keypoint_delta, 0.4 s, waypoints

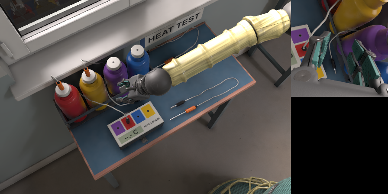R -84 994 457, -53 82 22, 6 -22 97, 48. Base. Camera 1195, 0 92 40, 100 0 0

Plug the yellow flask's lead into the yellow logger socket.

R516535521593531472539537465 B500500500
